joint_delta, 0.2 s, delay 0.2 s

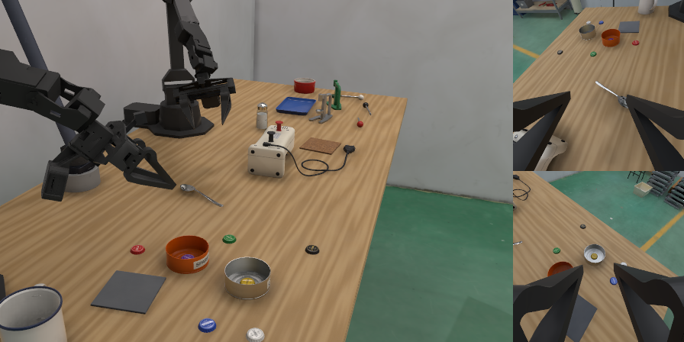R joints 18 -24 126 17 35 144, 401 -327 1020, 61 36 -71, 64 -75 16, 36. L joints 53 -8 125 22 17 137, 300 110 958, 35 -65 -68, -94 -29 -20, 66. Camera 703 -908 1332, -24 88 -41, 96 28 2

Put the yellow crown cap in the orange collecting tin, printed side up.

R538692341411614594500
